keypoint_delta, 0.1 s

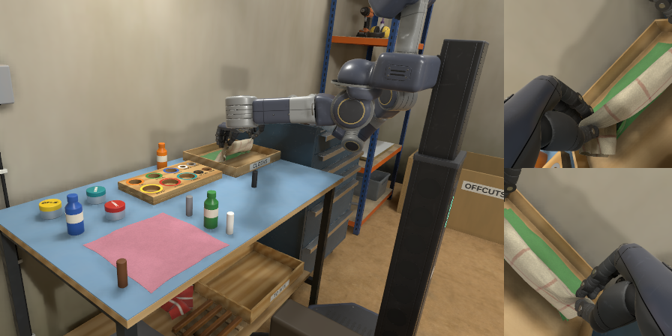R 23 400 1572, -26 94 20, -88 -32 35, 3, tips 15 34 123, 21 47 124, 4 55 124, -12 47 122, -28 49 109. L -79 411 1424, -27 94 20, 60 32 -73, 0, tips 15 -43 125, 20 -56 125, 3 -51 126, -12 -47 122, -27 -49 110. Base. Camera 501, 2 33 94, 100 -7 0

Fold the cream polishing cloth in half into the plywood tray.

R506508496498499500506502497t501510497i499492496m500500501r500500500l500501500 L504506497503501498503501498t502485494i500508497m501506497r500499500l500500500 B500500500
